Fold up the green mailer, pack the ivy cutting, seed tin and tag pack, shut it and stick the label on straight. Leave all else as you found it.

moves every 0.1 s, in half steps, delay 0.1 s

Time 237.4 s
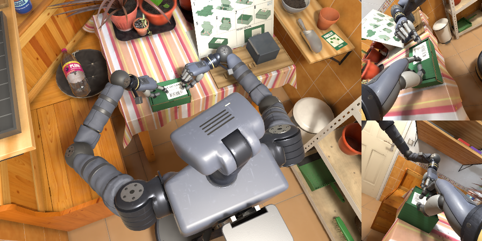C565 R504761414451577459426438474002t515536623i516562625m506544574r490540566l479539560e589746381 L465765404498600498416498445000t533422595i533379616m505459564r490463559l478462555e411728324

R503522501 L518486502i493526507
R502520499 L514486497i496521504
L516490481498498505500
R506522498 L520496467i502500500
Rt497466501 L510516475i506487498
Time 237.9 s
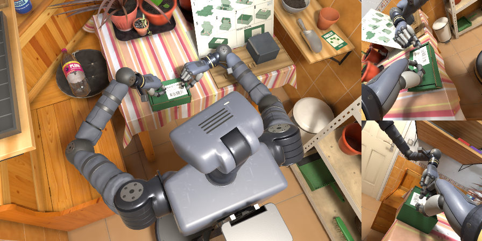C565 R504761414451577458425439474006t517532624i516562625m506544574r490540566l479539560e589746381 L470761402495600497417494444000t533422595i521411626m505459564r490463559l478462555e412726326

R506526498499500498500 L502530493i505486498e496506491
Rt497467501 L499514503i503489498
R504526500t497468501 L503498507i504489497
Rt496468501 L500490530i504490497
Rt495469501 L493488550i504489497
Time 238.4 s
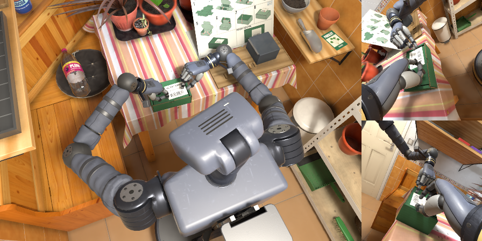C565 R504760414451577459425439474007t517531624i516562625m506544574r490540566l479539560e589746381 L471762398495600497418494444000t533422595i527400624m505459564r490463559l478462555e410727324

L484494555i501491497
R501526497t494470501 L482504549i499498499
L486520531i499501500
Rt494471501 L492532512
Rt493471501 L497512503
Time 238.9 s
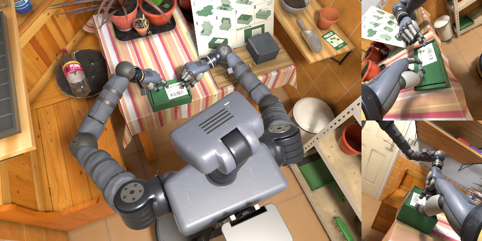C565 R504760414451577459425439474007t517531624i516562625m506544574r490540566l479539560e590746381 L468762410494600496417493444000t533422595i529389621m505459564r490463559l478462555e415725331

L504494499i499501501
R503526501t494472501 L528488489i499503501
L547492476i499501501
Rt493473502 L532514482
Rt492473502 L507530495
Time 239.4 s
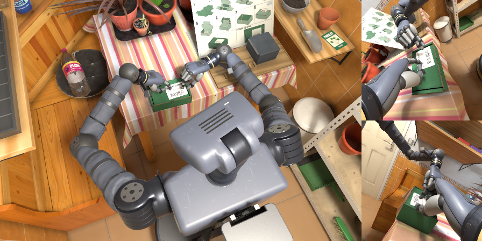C565 R504761414452577459425439474006t517532624i516562625m506544574r490540566l479539560e590746381 L473761407494600497417493444000t533422595i529391622m505459564r490463559l478462555e415725330

L499512503
L504494500i500499499
L524488489i501499499
R502522499t492473501 L535492474i501500500
R501504497 L524514478i500501500
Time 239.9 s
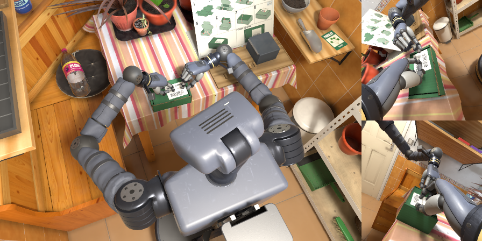C565 R504761414452577458425439474005t517533625i516562625m506544574r490540566l479539560e590746381 L476762404494600497417493444000t533422595i529389621m505459564r490463559l478462555e415727330

R506486498t492473501 L504528494
R523476500500506500500 L499510503
R544470496498512501500t496485499 L497488510e499484509
R557466493499514503500t500497500 L489482545
R563464491501516502500t505518499e576490474 L479488576i499502501
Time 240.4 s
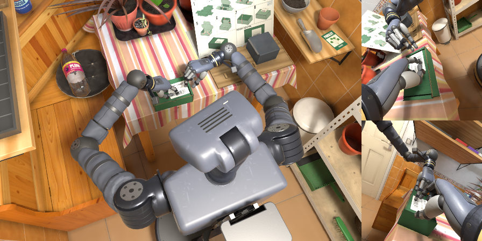C565 R509755414451577460423440478029t509509626i516562625m506544574r490540566l479539560e596745379 L479763402495600496417493444000t533422595i529389621m505459564r490463559l478462555e415727329

R564468493500516500500t506521499 L481514556
R562468494498516501500t505517499 L488528519
R561468492498516501500 L496510501i501500500
R557470493500516500500 L502494495i500501501
R535482497 L522488483i500503501
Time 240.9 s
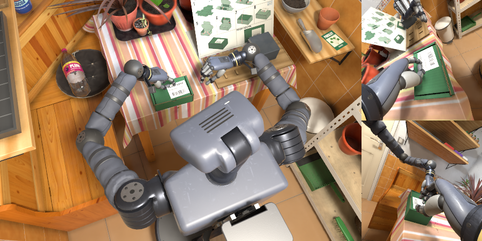C565 R526746412444577469421439490008t515530625i516562625m506544574r490540566l479539560e616742371 L476763413495600497417494444000t533422595i529388620m505459564r490463559l478462555e420725335

L536490470
L522512474
R497502499500500500500 L503528490i500499500
L497512499
R501502502 L502494506
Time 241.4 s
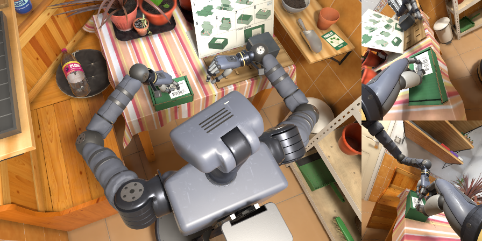C565 R530743411443577471421439493007t515531625i516562625m506544574r490540566l479539560e620741368 L481763408495600497417494444000t533422595i529390621m505459564r490463559l478462555e419727334

L516486530
L523490551
R502500499 L514510537
R499500498 L500526511
L496510500
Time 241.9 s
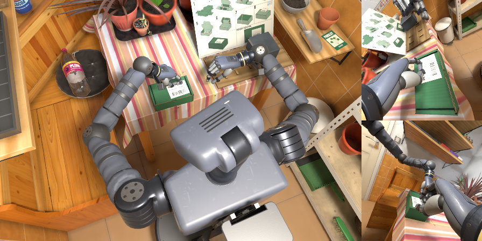C565 R531744412443577471421439494007t515531625i516562625m506544574r490540566l479539560e620741368 L484763416494600496417493444000t533422595i529390621m505459564r490463559l478462555e425725339

L500494496
L512488481
L517490466i500502500
L508510469i500501500
L497526486
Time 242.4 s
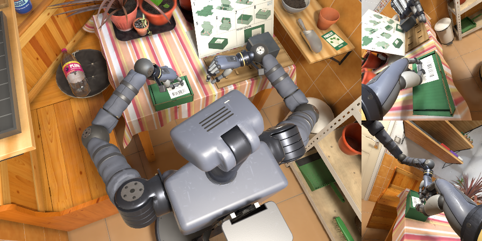C565 R531744411443577471421439494007t515531625i516562625m506544574r490540566l479539560e620741368 L486761412494600496417493444000t533422595i529390621m505459564r490463559l478462555e423726338

L497512499
L504492499e498488505
L512486481
L514490463
L505512468
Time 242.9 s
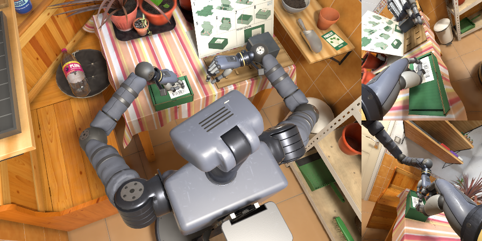C565 R531744412443577471421439494007t515531625i516562625m506544574r490540566l479539560e620741368 L487762409494600496417493444000t533422595i529390621m505459564r490463559l478462555e422726336

L498526488
L498510501
L501492502
L503488501
hold
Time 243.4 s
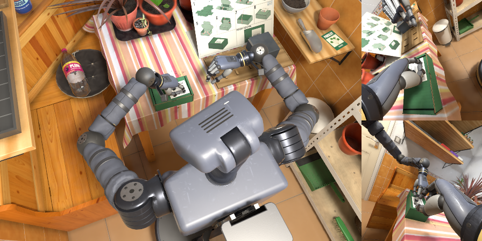C565 R530744411443577471421439493007t515531625i516562625m506544574r490540566l479539560e620741368 L487763405495600496417494444000t533422595i529390621m505459564r490463559l478462555e420727334

hold
hold
hold
hold
R502500499
R504498499
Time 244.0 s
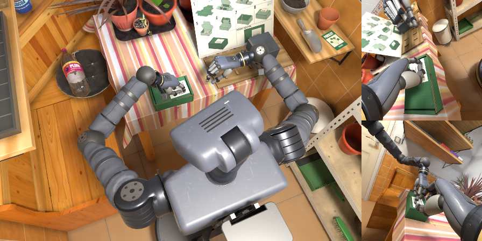C565 R530744411443577471421439494007t515531625i516562625m506544574r490540566l479539560e620741368 L487762405494600496417493444000t533422595i529390621m505459564r490463559l478462555e420727334

hold
hold
L484466497
L465438492
L444446482503496497500
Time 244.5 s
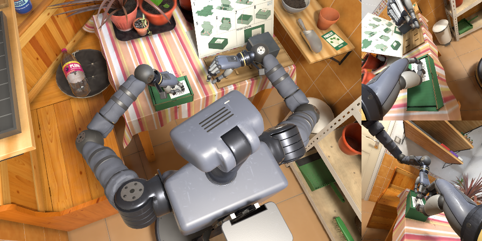C565 R531743411443577471421439494007t515531625i516562625m506544574r490540566l479539560e621741368 L485757404494600496417493444000t533422595i529390621m505459564r490463559l478462555e419725334

R499500498 L428472474505492492500
L418486469507492489500
L413492467507492491500
L413494467509490490500
L415494468509490490500
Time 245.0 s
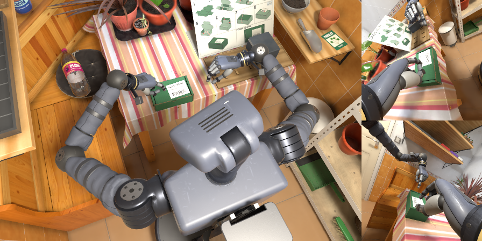C565 R531743411443577471421439494007t515531625i516562625m506544574r490540566l479539560e621741368 L464750397502600502422503438000t533422595i529390621m505459564r490463559l478462555e406724319

L415494468507492491500e459492419
L415494466507492489500e464486422
L417494467507490489500
L425494471505492492500
L452496482503496497500
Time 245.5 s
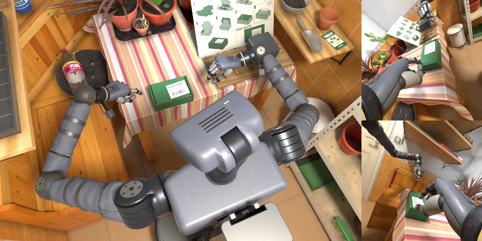C565 R531743411443577471421439494007t515531625i516562625m506544574r490540566l479539560e621741368 L441749388511599511428515432000t533422595i529390621m505459564r490463559l478462555e395722297

L481498494502498499500
hold
hold
L499500498
hold
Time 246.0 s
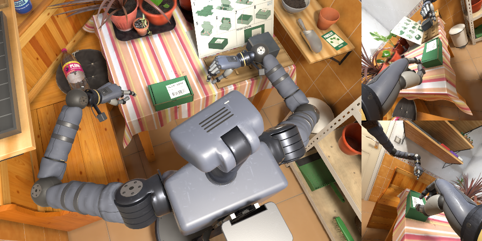C565 R531743411443577471421439494007t515531625i516562625m506544574r490540566l479539560e621741368 L437748387512599512429517431000t533422595i529390621m505459564r490463559l478462555e394721292

hold
hold
hold
hold
hold
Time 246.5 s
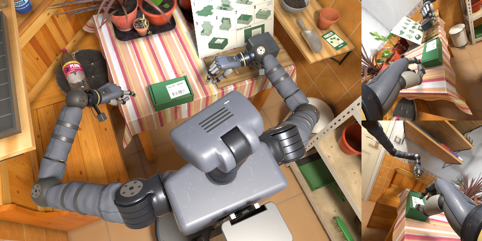C565 R531743411443577471421439493007t515531625i516562625m506544574r490540566l479539560e621741368 L437748387512599512429517431000t533422595i529390621m505459564r490463559l478462555e393721291

hold
hold
hold
hold
hold
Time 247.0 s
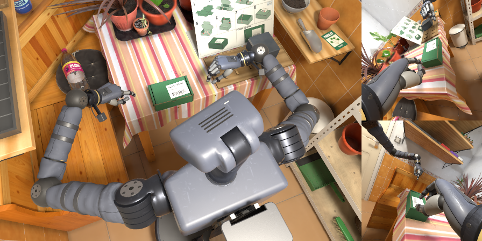C565 R531743411443577471421439493007t515531625i516562625m506544574r490540566l479539560e621741368 L437748387512599512429517431000t533422595i529390621m505459564r490463559l478462555e393721291

done
